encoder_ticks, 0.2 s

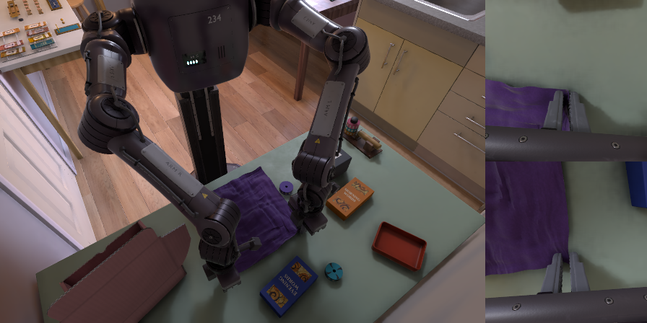R joints 87 12 -126 54 -58 19 -136, 591 -150 13, -2 0 -100, 100 8 -2, 9. L joints 89 13 -125 67 -57 13 64, 550 113 13, -2 -1 -100, 99 11 -2, 8. Torso joints 760. Base. Camera 847 -184 805, -59 23 -77, 40 92 -3
3042,2181,611,2667,1389,2260,505,9,3062,2200,627,2807,1397,2201,2773,8,760,0,0,2048

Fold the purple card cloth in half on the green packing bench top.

3038,2180,610,2663,1392,2260,505,4,3058,2192,624,2797,1396,2200,2772,3,759,0,0,2048
